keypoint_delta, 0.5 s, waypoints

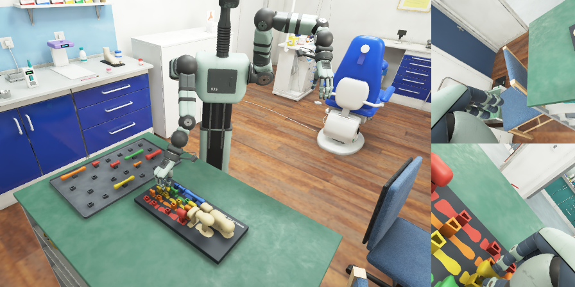R -165 725 795, 1 100 -3, -64 -2 -77, 1, tips 13 29 105, 15 47 106, 6 37 53, -8 36 47. L 420 368 985, 0 100 0, -4 0 100, 81, tips 13 10 103, 18 -89 104, 3 -89 105, -11 -90 102. Base. Camera 796, 3 54 84, 100 -5 0

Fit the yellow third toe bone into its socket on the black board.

R496503499501501499507501505t502511497i501489496m500500500r500500500 L500500500501500500501500500 B500500500
